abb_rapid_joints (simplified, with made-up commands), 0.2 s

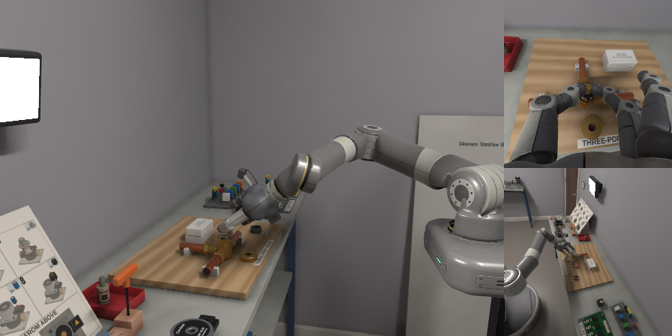R joints 59 81 91 126 75 -98 25, 694 -24 983, 77 -22 -60, -23 -97 6, 5, tips 0 -15 174, 30 95 176, 0 14 177, -30 95 176. Torso joints 725. Base. Camera 443 1036 1379, 16 -96 -21, -99 -16 -1
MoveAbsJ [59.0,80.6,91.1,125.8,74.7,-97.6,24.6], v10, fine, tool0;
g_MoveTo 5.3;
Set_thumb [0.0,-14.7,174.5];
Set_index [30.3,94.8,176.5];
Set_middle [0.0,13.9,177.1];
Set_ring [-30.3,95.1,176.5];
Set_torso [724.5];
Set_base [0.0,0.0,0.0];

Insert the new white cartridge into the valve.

MoveAbsJ [58.6,81.9,89.0,125.5,72.9,-96.9,24.9], v100, fine, tool0;
g_MoveTo 0.0;
Set_thumb [0.0,11.6,160.1];
Set_index [30.3,94.5,176.6];
Set_middle [0.0,-27.0,151.6];
Set_ring [-30.3,95.0,176.5];
